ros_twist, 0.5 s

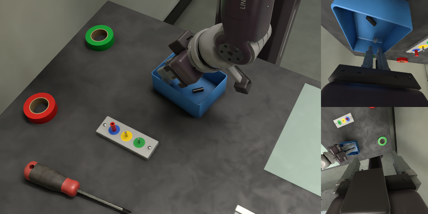R 405 -82 279, 0 0 -100, 0 -100 0, 94. L 383 69 55, -1 -62 -79, 100 -1 -1, 14. Camera 743 363 632, -41 -37 -84, -61 79 -5

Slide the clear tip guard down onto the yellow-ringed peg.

right_twist: {linear: {x: 0.000, y: 0.000, z: 0.000}, angular: {x: 0.00, y: 0.00, z: 0.00}}
right_gripper: {position: 0.094}
left_twist: {linear: {x: -0.003, y: -0.004, z: -0.039}, angular: {x: 0.00, y: -0.01, z: -0.09}}
left_gripper: {position: 0.014}
